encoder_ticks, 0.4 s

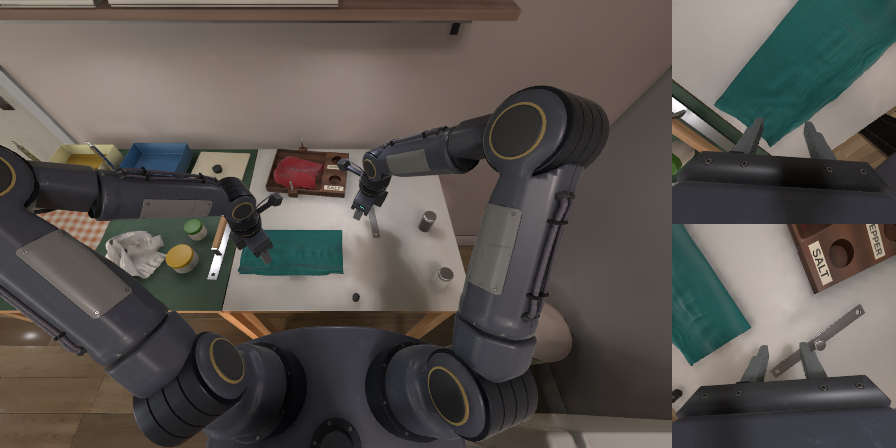R joints -13 45 1 98 -27 35 -30, 511 -74 75, 15 13 -98, 89 -44 8, 44. L joints 31 36 40 122 -60 50 2, 378 202 67, 0 0 -100, -77 -64 0, 58. Torso joints 497. Base. Head 0 57. Camera 43 1 717, 54 0 -84, 0 -100 0
1902,2559,2063,3160,1738,2444,1711,44,2401,2454,2500,3434,1360,2618,2073,58,497,0,0,2048,2047,2696

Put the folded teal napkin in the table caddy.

1974,2621,2051,3002,1793,2424,1750,44,2330,2470,2477,3405,1384,2628,2291,58,495,0,0,2048,2048,2695
